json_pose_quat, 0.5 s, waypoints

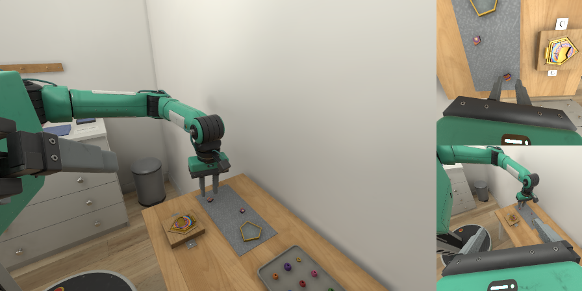R 361 -248 337, 29 76 -58, 95 -15 27, 110. L 578 40 47, 0 0 -100, -100 -7 0, 28. Camera 484 -444 453, 22 87 -45, 97 -25 0
{"right": {"position": [0.361, -0.248, 0.337], "rotation": [0.194, -0.635, -0.621, -0.416], "gripper": 0.110}, "left": {"position": [0.578, 0.040, 0.047], "rotation": [0.001, 0.730, -0.683, 0.000], "gripper": 0.028}}

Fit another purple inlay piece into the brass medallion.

{"right": {"position": [0.361, -0.249, 0.336], "rotation": [0.194, -0.635, -0.622, -0.416]}, "left": {"position": [0.582, 0.045, 0.034], "rotation": [-0.001, 0.722, -0.692, 0.002]}}
